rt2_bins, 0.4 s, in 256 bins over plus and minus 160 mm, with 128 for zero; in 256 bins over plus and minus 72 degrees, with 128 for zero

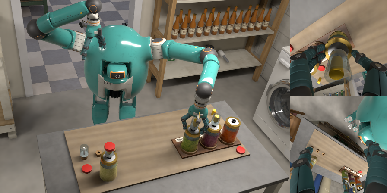R 283 -114 396, 0 0 -100, -85 53 0, 126, tips 0 -75 146, 12 74 147, -12 74 147. L 544 391 164, 0 0 -100, -20 -98 0, 64, tips 0 41 145, 12 -41 146, -12 -41 146. Base. Camera 1677 14 1259, -77 8 -63, 3 99 10

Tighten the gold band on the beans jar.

0 128 128 128 128 128 128 0 128 128 128 128 128 128 128 128 128 127 128 125 128 128 128 90 128 136 128 128 120 128 128 120 129 128 128 128
